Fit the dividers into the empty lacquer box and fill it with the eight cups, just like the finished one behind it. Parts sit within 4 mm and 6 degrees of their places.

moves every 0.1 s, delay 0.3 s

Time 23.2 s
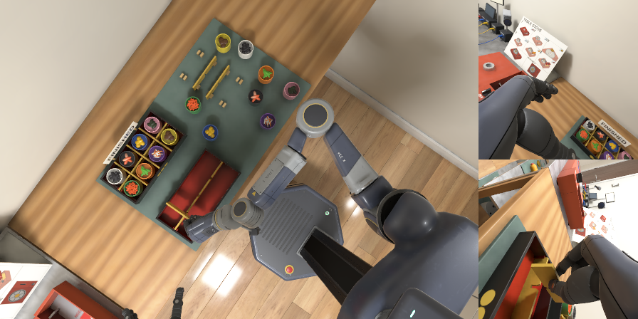C587 R466742219445579528442488420000t515541624i516556625m507545563r490543556l478542550e553695289 L458661187472560575593496538096t515512623i521394624m504394625r487393622l472396602e474675101

R501505499
R501505500501500500500
R501504501501500501500
R501504501502500503500
R502505500503500504500
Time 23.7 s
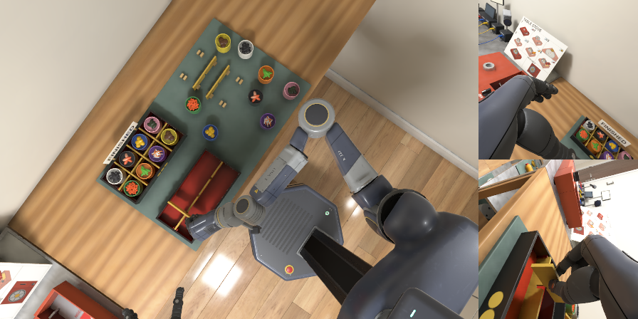C587 R467744219445579526441485421000t515541624i516556625m507545563r490543556l478542550e555700290 L458661187472560575593496538096t515512623i521394624m504394625r487393622l472396602e474675101

R503505499503500504500
R503504499
R502505499500501501500
R501508499500503500500
R501510499500503500500
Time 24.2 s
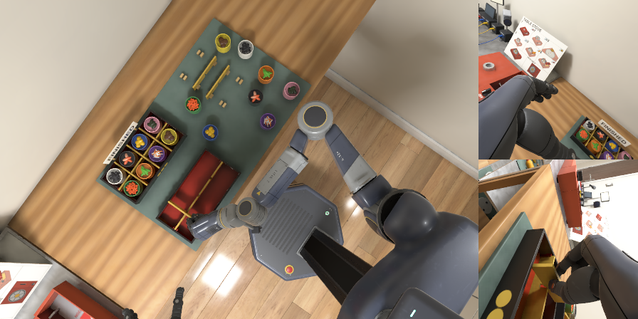C587 R467747219441575530441485420000t515541624i516556625m507545563r490543556l478542550e556704289 L458661187472560575593496538096t515512623i521394624m504394625r487393622l472396602e474675101

R500509499500503500500
R501508499
R501507500
R501505501
hold
